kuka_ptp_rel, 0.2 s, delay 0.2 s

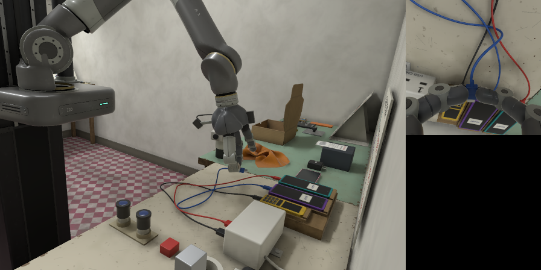R joints -55 43 -47 117 -108 -35 58, 587 144 862, 25 4 -97, -11 99 2, 9, tips 0 -19 159, 30 126 156, 0 13 161, -30 126 156. Torso joints 752. Camera 751 -535 1146, -36 89 -28, 92 39 7

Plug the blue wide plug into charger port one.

PTP_REL {A1 3.62, A2 1.18, A3 1.05, A4 1.00, A5 2.61, A6 1.64, A7 -1.92}
GRIP(0.0)
